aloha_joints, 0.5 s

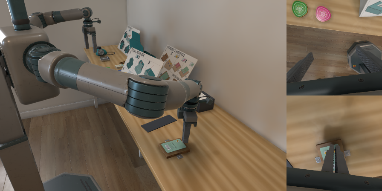R joints 95 77 -113 100 -92 72 -118, 509 -548 55, 0 0 -100, -61 -79 0, 5. L joints 106 69 -96 105 98 -97 36, 539 459 256, 0 0 -100, 0 -100 0, 128. Torso joints 765. Base. Camera -85 -1013 665, 54 70 -46, 79 -61 0
[1.855, 1.207, -1.676, 1.830, 1.710, -1.698, 0.627, 1.00, 1.661, 1.335, -1.969, 1.754, -1.605, 1.259, -2.060, 0.04, 0.765, 0.000, 0.000, 0.000]

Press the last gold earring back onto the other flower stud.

[1.855, 1.207, -1.676, 1.829, 1.710, -1.698, 0.627, 1.00, 1.637, 1.345, -1.976, 1.770, -1.623, 1.232, -2.049, 0.00, 0.765, 0.000, 0.000, 0.000]
